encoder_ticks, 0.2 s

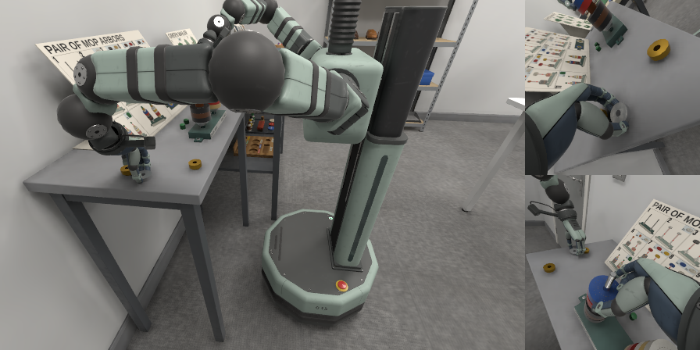R joints 130 27 77 110 40 -10 -8, 447 62 955, -21 45 -87, 90 43 1, 32, tips 13 7 105, 13 70 106, 5 34 63, -8 36 47. L joints 131 54 42 81 48 -50 -123, 511 318 832, 0 1 -100, -27 96 1, 30, tips 13 -19 104, 20 -62 105, 5 -61 105, -8 -34 48. Torso joints 545. Base. Camera 177 740 1150, 9 -81 -57, -99 -11 0
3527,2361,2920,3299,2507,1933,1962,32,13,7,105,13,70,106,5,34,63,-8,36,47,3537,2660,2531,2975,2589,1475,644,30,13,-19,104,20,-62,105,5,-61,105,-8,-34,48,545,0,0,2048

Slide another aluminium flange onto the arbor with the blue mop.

3526,2360,2920,3297,2506,1932,1962,72,13,-8,104,18,87,105,5,82,105,-8,34,54,3535,2659,2529,2974,2589,1476,643,16,14,-27,103,19,-56,104,5,-57,104,-8,-35,48,544,0,0,2048
